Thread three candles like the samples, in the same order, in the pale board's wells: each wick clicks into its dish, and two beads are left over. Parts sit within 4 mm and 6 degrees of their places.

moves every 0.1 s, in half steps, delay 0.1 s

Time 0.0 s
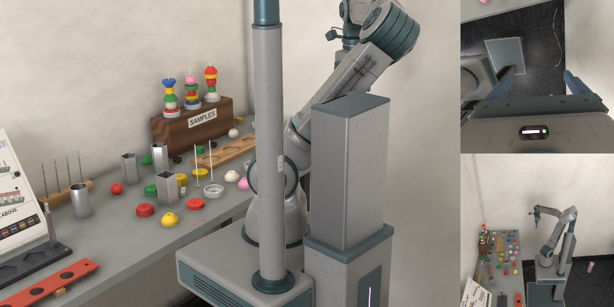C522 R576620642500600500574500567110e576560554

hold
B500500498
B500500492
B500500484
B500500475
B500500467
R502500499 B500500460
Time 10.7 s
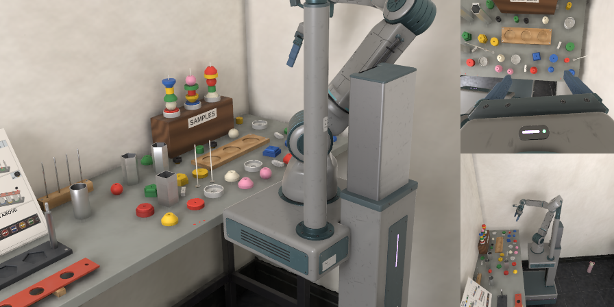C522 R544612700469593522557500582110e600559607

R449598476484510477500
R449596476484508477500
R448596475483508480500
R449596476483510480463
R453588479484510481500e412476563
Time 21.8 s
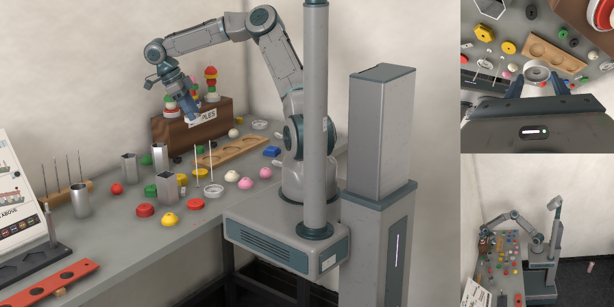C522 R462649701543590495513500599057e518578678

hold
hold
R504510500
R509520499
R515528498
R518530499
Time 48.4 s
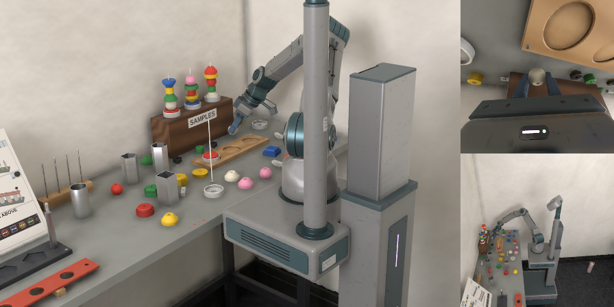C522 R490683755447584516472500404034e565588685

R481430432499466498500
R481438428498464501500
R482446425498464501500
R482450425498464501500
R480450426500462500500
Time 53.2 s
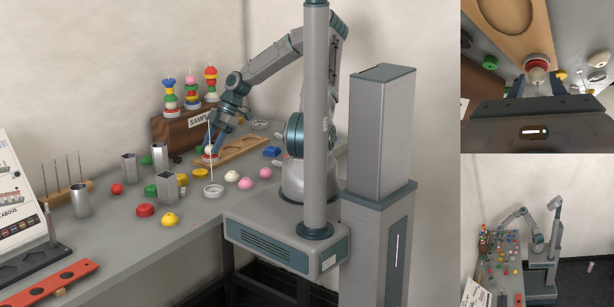C522 R471679701455584471554500416050e563584683

R506428503502498499500e513468474
R498416497503494498500
R484426484505488493500
R470448471507478489500
R457476465511472487500
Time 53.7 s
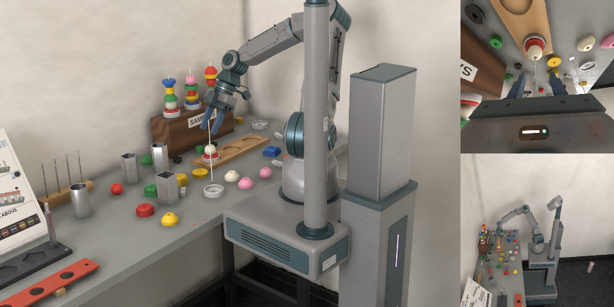C522 R470661699459586471559500419050e564575676

R452494465513468486500
R452502473513466486500
R451504484515466486500
R451506496516468488500
R451504503516468488500
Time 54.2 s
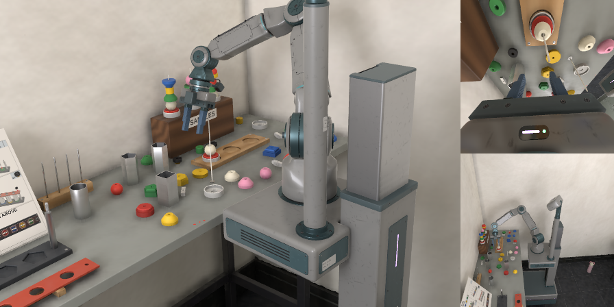C522 R459660692477593472578500437050e546571676

R450504510517466490500
R449504516518466492512
R449504520520466491500
R449504523521468492500
R449504523520468495500
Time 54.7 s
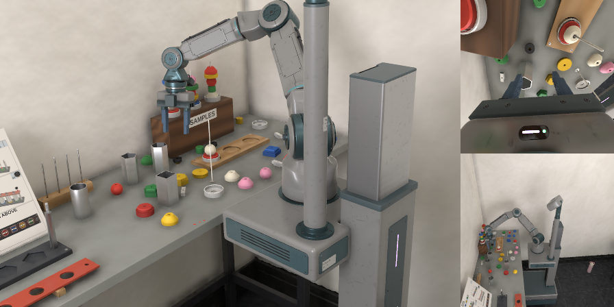C522 R445661696495599484594500466062e528575678

R450502522520466495500
R448502521520466495500
R445504521520466498500e456532507
R446508522521468500500e461534509
R447514524522468501500
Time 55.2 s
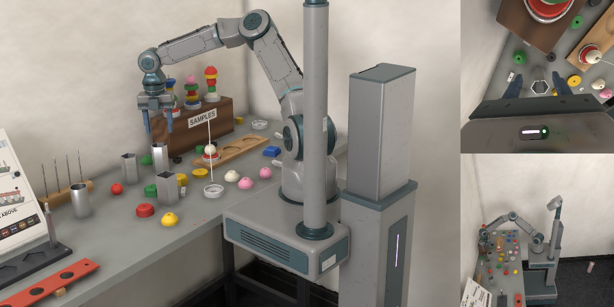C522 R431662702500600501600500496062e514581679

R448528521520468502500
R451542519518470503500e469542514
R465552516514478504500e479546519
R477552509508486502500
R489540502505494501500
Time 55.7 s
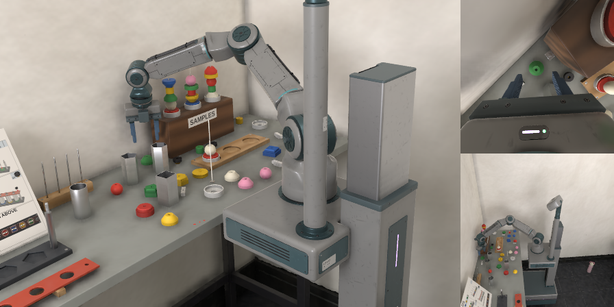C522 R420671707497599516598500520062e505590681

R496528500
R500516500
R500508500
R500504500
hold
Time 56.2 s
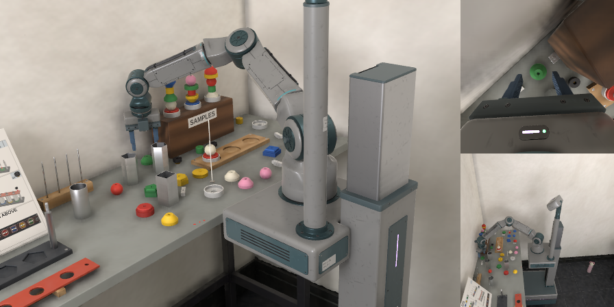C522 R419677707496598517598500521062e503594682

hold
hold
R502524499
R503550501
R503560501
R502548499
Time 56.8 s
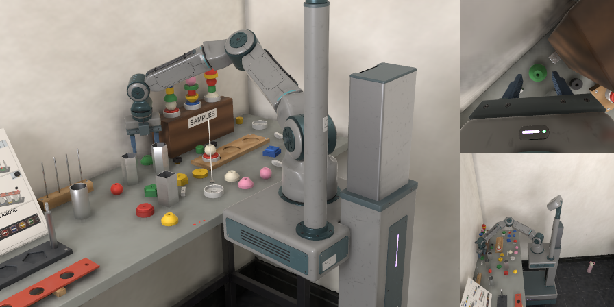C522 R419680707496598517598500521062e503596683

R502528499
R500514500
R500504500
hold
R500500500500500500460
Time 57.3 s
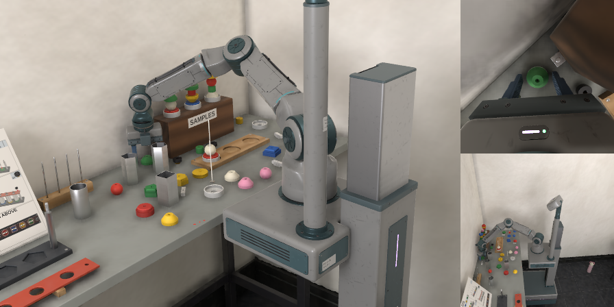C522 R419689707496598517598500521062e502600684

R501500502500500500460
R500500500500500500460
R500500500500500500490
R500498500500500500490
R500498500500500500490
hold
